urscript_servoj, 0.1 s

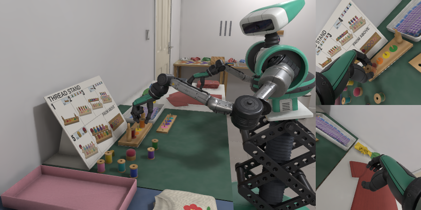R joints -9 48 16 144 28 -71 34, 451 -293 113, 27 -1 -96, 96 -5 27, 47, tips 14 16 124, 21 78 125, 4 78 125, -13 78 122, -28 80 110. L joints 55 54 -34 94 53 -69 14, 624 319 104, 4 5 -100, -98 17 -3, 18, tips 15 -30 124, 24 -62 125, 6 -64 125, -10 -43 56, -22 -42 51. Torso joints 185. Base. Camera 331 1307 496, 21 -93 -30, -97 -22 1
servoj([-0.1563, 0.8343, 0.2777, 2.5075, 0.4915, -1.2320, 0.5940]) # right
rq_move(130) # right
set_thumb([0.014, 0.016, 0.124]) # right
set_index([0.021, 0.078, 0.125]) # right
set_middle([0.004, 0.078, 0.125]) # right
set_ring([-0.013, 0.078, 0.122]) # right
set_little([-0.028, 0.080, 0.110]) # right
servoj([0.9540, 0.9372, -0.5882, 1.6447, 0.9201, -1.1982, 0.2365]) # left
rq_move(206) # left
set_thumb([0.015, -0.030, 0.124]) # left
set_index([0.024, -0.062, 0.125]) # left
set_middle([0.006, -0.064, 0.125]) # left
set_ring([-0.010, -0.043, 0.056]) # left
set_little([-0.022, -0.042, 0.051]) # left
set_torso([0.185])
set_base([0.000, 0.000, 0.0000])

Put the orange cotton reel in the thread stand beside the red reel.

servoj([-0.1570, 0.8338, 0.2786, 2.5075, 0.4923, -1.2312, 0.5934]) # right
set_thumb([0.015, 0.016, 0.124]) # right
set_ring([-0.012, 0.079, 0.122]) # right
set_little([-0.028, 0.079, 0.110]) # right
servoj([1.0211, 0.8331, -0.6321, 1.5537, 0.8592, -1.2052, 0.2330]) # left
rq_move(246) # left
set_thumb([0.016, -0.047, 0.119]) # left
set_index([0.023, -0.055, 0.123]) # left
set_middle([0.006, -0.053, 0.121]) # left
set_ring([-0.010, -0.043, 0.055]) # left
set_little([-0.021, -0.042, 0.051]) # left
set_base([0.000, 0.000, -0.0001])
